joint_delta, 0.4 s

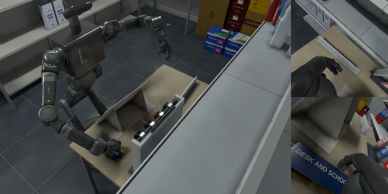R joints 57 44 -80 61 117 -61 -91, 475 -266 25, 0 1 -100, 0 100 1, 73, tips 15 3 125, 24 91 126, 7 91 126, -10 41 66, -21 39 60. L joints 43 77 -21 119 82 -88 115, 419 334 372, 26 -68 -69, -42 -72 55, 63, tips 15 -7 124, 24 -86 126, 6 -85 125, -10 -40 66, -21 -39 60. Torso joints 374. Base. Camera 1098 -740 1279, -43 55 -71, 79 61 0

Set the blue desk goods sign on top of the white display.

R498498501496500501497493t500503500i500496500m500495500r500500500l500500500 L500500500500500500500501t500500500r500500500l500500500 B500500500
